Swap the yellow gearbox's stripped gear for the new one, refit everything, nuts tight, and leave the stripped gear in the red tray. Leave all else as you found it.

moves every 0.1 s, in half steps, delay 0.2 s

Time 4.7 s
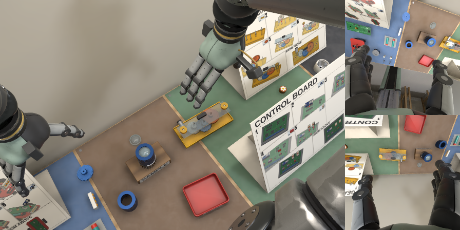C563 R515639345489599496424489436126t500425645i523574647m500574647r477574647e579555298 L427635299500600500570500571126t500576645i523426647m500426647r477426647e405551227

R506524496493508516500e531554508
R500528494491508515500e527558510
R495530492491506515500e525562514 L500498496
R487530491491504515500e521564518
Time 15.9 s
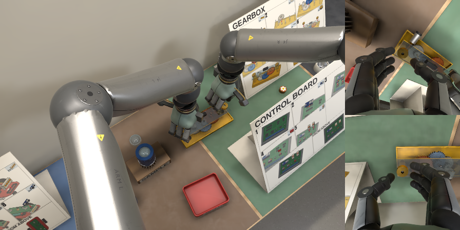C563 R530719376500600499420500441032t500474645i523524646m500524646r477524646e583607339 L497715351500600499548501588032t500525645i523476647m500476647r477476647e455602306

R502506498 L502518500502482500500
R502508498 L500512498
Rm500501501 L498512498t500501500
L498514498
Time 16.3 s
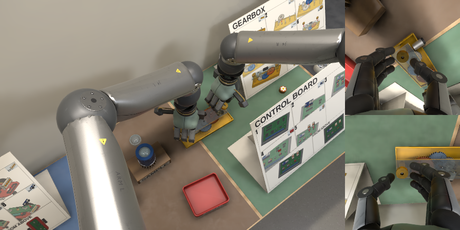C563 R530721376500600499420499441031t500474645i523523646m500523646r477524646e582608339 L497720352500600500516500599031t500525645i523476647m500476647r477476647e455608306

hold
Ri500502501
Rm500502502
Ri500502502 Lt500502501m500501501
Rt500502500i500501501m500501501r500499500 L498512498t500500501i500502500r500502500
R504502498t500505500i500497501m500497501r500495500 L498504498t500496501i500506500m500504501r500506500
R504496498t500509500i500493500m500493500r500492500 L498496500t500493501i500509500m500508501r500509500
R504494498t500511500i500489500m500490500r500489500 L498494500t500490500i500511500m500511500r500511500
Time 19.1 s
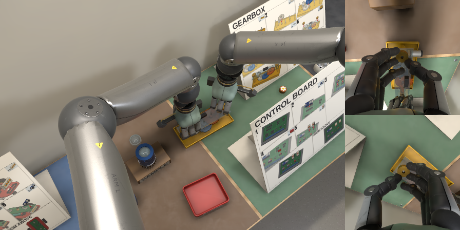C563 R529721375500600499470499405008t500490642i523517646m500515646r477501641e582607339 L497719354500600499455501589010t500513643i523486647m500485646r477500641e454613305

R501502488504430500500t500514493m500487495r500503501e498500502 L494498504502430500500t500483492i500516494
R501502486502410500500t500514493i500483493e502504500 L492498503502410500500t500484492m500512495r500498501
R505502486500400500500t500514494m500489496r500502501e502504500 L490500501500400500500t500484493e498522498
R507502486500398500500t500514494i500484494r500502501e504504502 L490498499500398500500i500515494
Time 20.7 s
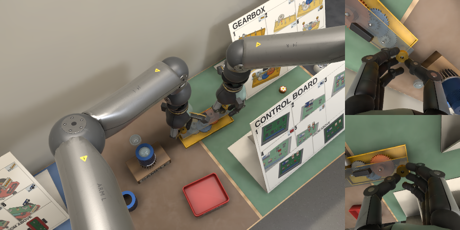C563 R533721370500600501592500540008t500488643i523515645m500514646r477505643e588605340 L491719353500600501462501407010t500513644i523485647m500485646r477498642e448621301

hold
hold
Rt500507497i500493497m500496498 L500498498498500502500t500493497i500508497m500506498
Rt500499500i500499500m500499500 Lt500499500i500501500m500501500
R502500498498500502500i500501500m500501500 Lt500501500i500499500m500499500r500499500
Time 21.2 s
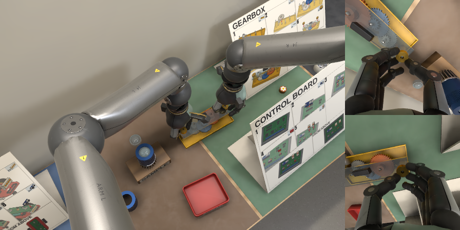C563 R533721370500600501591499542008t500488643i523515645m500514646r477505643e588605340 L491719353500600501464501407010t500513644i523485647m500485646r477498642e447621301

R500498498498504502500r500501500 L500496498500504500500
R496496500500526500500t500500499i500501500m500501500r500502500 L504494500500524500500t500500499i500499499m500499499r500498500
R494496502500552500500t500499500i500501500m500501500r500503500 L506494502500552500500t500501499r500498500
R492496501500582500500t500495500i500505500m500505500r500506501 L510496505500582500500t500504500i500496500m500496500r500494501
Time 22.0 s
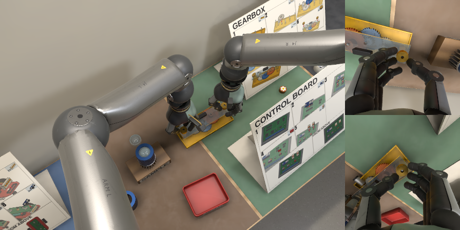C563 R531720371500600500599500485020t500482644i523521646m500519646r477511644e589610340 L493719354500600500418499443021t500519644i523480647m500480646r477492643e451617303

R496498504500618500500t500500501i500498501r500504501 L510498495500618498500m500502500r500495501
R496500506498618500500i500498500 L509498493500618498500i500501500
R497498508498618500500 L507498490500620500500e521468512
R501498508500618498500 L505498488500618500500t500499500e521464510
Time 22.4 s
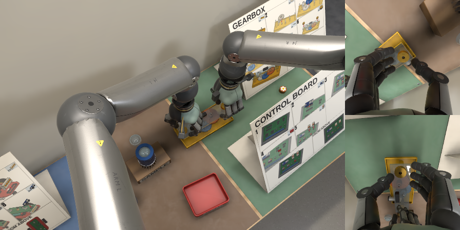C563 R530720372499600500550500413033t500473645i523526647m500524647r477523646e590617340 L496719355500600500404500527035t500527645i523475646m500474646r477477646e455610306

R503498508500618498500 L503498488500616500500e518468507
R504498506500618500500 L501498488500618498500e522466506
R508500505500616500500e498514498 L499498486500618498500e522468506
R510500505500616500500e500508500 L497498488500616500500e514476505
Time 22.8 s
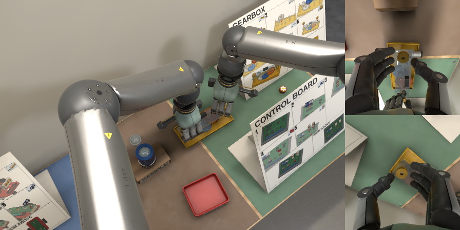C563 R530720374500600500462500407033t500474645i523525647m500524647r477524646e589623339 L497718353499600500462500592034t500527645i523476646m500475646r477476646e458602307

R510496505500614500500e500512498 L497498490500612500500e508488503
R510498501498614500500e502520494 L495498492500612500500e504488502
R510498499500612500500e504520494 L491498491500612500500e504492500
R510498495500612500500 L490498493500612498500e500498500
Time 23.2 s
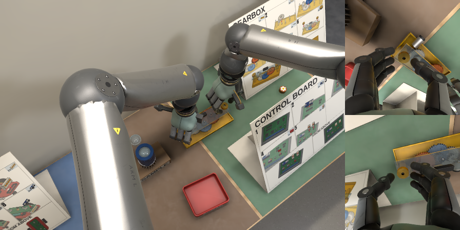C563 R531720376500600500409500459033t500474645i523525647m500524647r477524646e590626338 L496719351499600500537500593033t500526645i523476646m500475646r477476646e461596307

R511498491500612500500t500501500m500499500e508512497 L492500495500612498500t500499500i500499501e496504498
R509500491500596500500e506494502 L496500498500598500500t500497500i500503501m500503501r500502501e488518499
R505498492500574500500t500507498i500497499m500497499r500497499e502480506 L498498498500576500500t500495499i500501500m500502500r500501500e484528499
R502496494500546500500t500503500i500498500m500498500r500498500e498482504 L498498498500546500500t500499500i500501500m500501500r500499500e488522497
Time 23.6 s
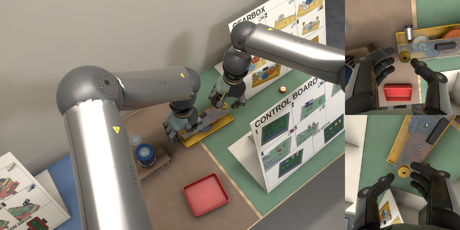C563 R533720375500600500409500541033t500474645i523525647m500524647r477524646e593630337 L495719350500600500594500534033t500526645i523476646m500475646r477476646e460594307

Rt500504499 Lt500499500i500501500m500501500r500501500
R500498496t500509497i500495499m500495499r500496499 Lm500501500
Rt500499500i500499500m500499500r500499500 Li500502500
Ri500499500 L500498498500500500500m500501500
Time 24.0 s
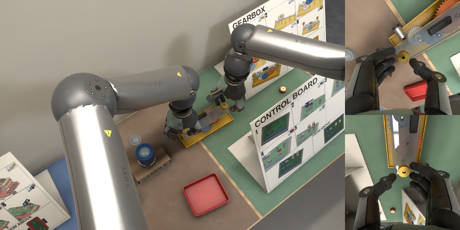C563 R534720374500600500438500578027t500478645i523523646m500522646r477522646e594627338 L494719350500600500599500487029t500524645i523477647m500477647r477477646e457597306

Rr500501501 Li500501500
Rt500497501m500501500 L500498498
R496496498 L502496498e498508500
R494494498498500502500t500501500i500498500m500498500r500498500e488488501 L504494500t500497500i500503500m500503500r500502500e496514500
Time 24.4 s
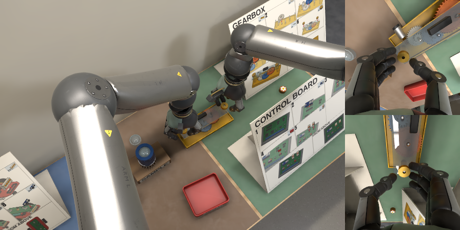C563 R534720374500600500438500578025t500478644i523521646m500521646r477521646e594627338 L494719350500600500599500487028t500524645i523478647m500478647r477478647e457597306

Rt500505500i500495500m500494500r500494500e488484503 L502498498t500494500i500506500m500506500r500506500e496516500
R500498498500500500500t500509500i500492500m500490500r500491500 Lt500491500m500509500r500509500e494516500
Rt500509500i500496500m500498500r500495500 Lt500495500i500505500m500505500r500505500
Rt500504501i500496501m500501500r500495500 L500500498t500495500i500505500m500501500r500505500
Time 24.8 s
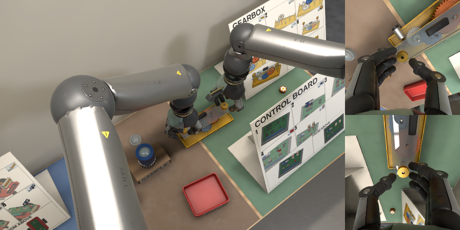C563 R533720374500600499438500578026t500478645i523521646m500521647r477521647e593625339 L495718350500600500599500487026t500523645i523480647m500479647r477479647e456599306

R500502496t500498500i500496500r500496500e492496499 Lt500498499i500501500m500502499r500501500
R500504498500494500500t500505498i500498499m500493498r500497499e488492501 L502502498500492500500t500490496i500504498m500507498r500505498
R498504500500472500500t500513494i500494497m500488496r500494497e486490501 L504504498500470500500t500484493i500507497m500511496r500507497
R496502502502442500500t500516493m500487496r500494497 L506504500500444500500
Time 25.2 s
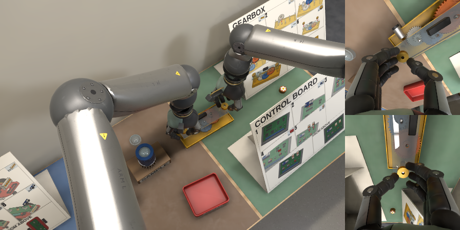C563 R533720374500600500438500578019t500483646i523515647m500520647r477513647e593624339 L495718350500600500599500487017t500518645i523485647m500483647r477486647e456600306

R494500504502412500500i500495498m500489497 L508502503500414500500t500485493i500507497m500512496r500505498
R490500503500390500500t500516493i500494498m500488497r500496499 L510502505500390500500t500484493i500509497m500514495r500504499
R486500501500384500500t500518492i500493498m500486496r500497499 L508502507500382500500t500483492i500510496m500515494
R486500499502380502500t500519491e474470502 L505502508500378500500r500502499
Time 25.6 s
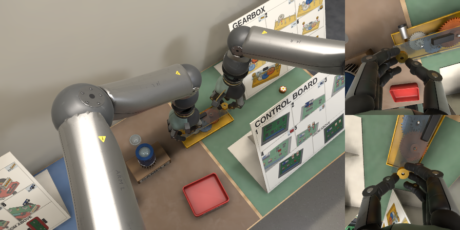C563 R533721375500600500412500547016t500485644i523513645m500518647r477507644e591621339 L496719350500600500596501528014t500514644i523486646m500483647r477492644e455605306

R486500495502382502500r500498499 L503502508500382500500
R487500491500380500500 L503502510502380500500e502530498
R487500487500380500500m500486495 L501500510502380500500e502528498
R487500485500382502500 L497500510500382500500e502532496
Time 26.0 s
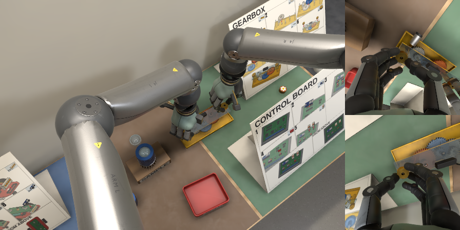C563 R531721376500600500408500462015t500485644i523512646m500517647r477505643e587615340 L497719352500600499540501592013t500513643i523486646m500483647r477495643e453612305

R489500483500380502500e482482497 L495502508500380500500e502534496
R491500483502380502500e482480497 L495500508502378500500e498532494
R493500481502382502500 L494500506502380500500e498532494
R495500480502382500500 L492502503500380500500e498522494
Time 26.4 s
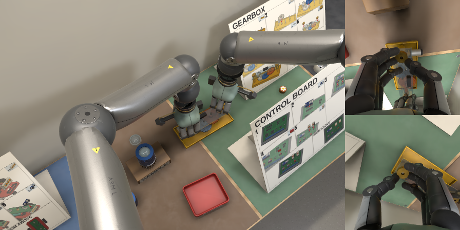C563 R529721375500600499462499408014t500485644i523512646m500517647r477504643e583609339 L496719354500600499463501593012t500513643i523485646m500483647r477495643e453618304

R499500482500382500500e490488497 L492500501500384500500e500518496
R501500484500384502500e496494500 L494500500502386500500e498508498
R503502486500386502500e498494500 L494502496502386500500
R505500486500386502500e500498500 L494500494500384500500e494516494
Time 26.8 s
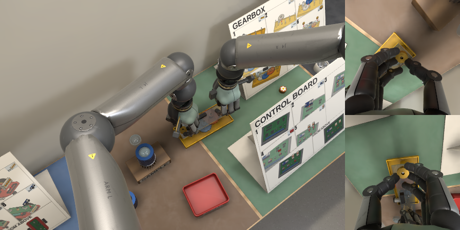C563 R529721373500600500548500412014t500485644i523513646m500517647r477504643e581603339 L494719355500600499405500530012t500513643i523486646m500483647r477495643e451623302

R507500488500388502500e500496500 L497500492500386500500e496512496
R509502493500390502500t500514494i500493497m500488496e496492498 L499502492500388500500t500487495i500508497m500512496e498504498
R506502494502408502500t500505498i500497499m500495499e494496500 L501500492500408500500t500495498i500503499m500505499e500496502
R504502496500432502500t500499500i500500501m500499500 L502500494500432500500t500500499i500499500m500499500
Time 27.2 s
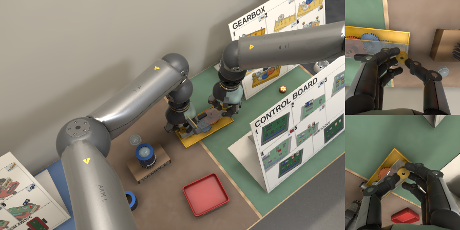C563 R531720371500600500598500479014t500486644i523513646m500518647r477504643e582600339 L492719354500600499415500447012t500514644i523486646m500483646r477495643e449625301

R502500498500460500500i500501500m500499500r500501500 L504500498500460500500t500500499r500499500
R500498498500488500500t500499500m500500499r500502500 L504498500500488500500t500500499i500499500m500499500r500498500
R498496496500520500500t500499499m500500499 L504496502500518500500i500498500m500499500
R496494496500550502500t500497500i500502500m500501500r500504501 L506494504502548500500t500501500i500497500m500497500r500496500
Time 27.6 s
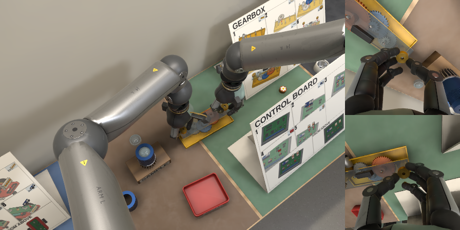C563 R532720371500600500592500539017t500485644i523515646m500519647r477504643e581598339 L492719353500600500461500408016t500516644i523486646m500483647r477495643e448625300

R494494498500580502500t500493501i500507500m500505500r500510502 L510494507502580500500t500506500i500492500m500494500r500490502
R492494499498604500500t500491501i500510500m500506499r500515503 L512494507500604500500t500509501i500492501m500492500r500485503
R494498500498616500500t500492501i500510500m500506499r500515503 L512496505500616500500t500509500m500495500r500486503
R494498502500618498500i500506500m500503499r500511502 L512498501500618500500m500498500r500490502e517470511
